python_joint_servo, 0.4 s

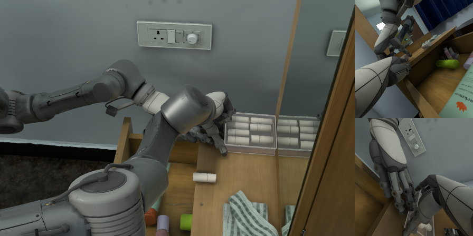R joints 94 0 -101 72 51 -29 29, 611 339 642, 42 1 -91, 7 100 4, 77, tips 8 -14 132, 17 111 135, 6 47 80, -10 44 71. L joints -10 23 10 128 50 -57 -18, 514 346 572, 41 -23 -88, -81 34 -47, 39, tips 30 -105 101, 28 -152 108, 4 -167 108, -20 -158 103. Torso joints 451. Camera 594 -451 1547, -8 67 -74, 99 10 -2
right.servo_j([1.640, -0.008, -1.760, 1.253, 0.893, -0.514, 0.506])
right.gripper.move(0.077)
right.move_thumb(0.008, -0.014, 0.132)
right.move_index(0.017, 0.111, 0.135)
right.move_middle(0.006, 0.047, 0.080)
right.move_ring(-0.010, 0.044, 0.071)
left.servo_j([-0.182, 0.408, 0.170, 2.237, 0.878, -0.994, -0.323])
left.gripper.move(0.039)
left.move_thumb(0.030, -0.105, 0.101)
left.move_index(0.028, -0.152, 0.108)
left.move_middle(0.004, -0.167, 0.108)
left.move_ring(-0.020, -0.158, 0.103)
torso.move(0.451)

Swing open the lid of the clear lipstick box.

right.servo_j([1.648, -0.015, -1.772, 1.230, 0.931, -0.489, 0.468])
right.gripper.move(0.063)
right.move_thumb(0.009, -0.008, 0.133)
right.move_index(0.016, 0.108, 0.135)
left.servo_j([-0.155, 0.421, 0.159, 2.224, 0.863, -1.039, -0.282])
left.gripper.move(0.041)
left.move_index(0.029, -0.156, 0.104)
left.move_middle(0.000, -0.172, 0.097)
left.move_ring(-0.022, -0.159, 0.102)
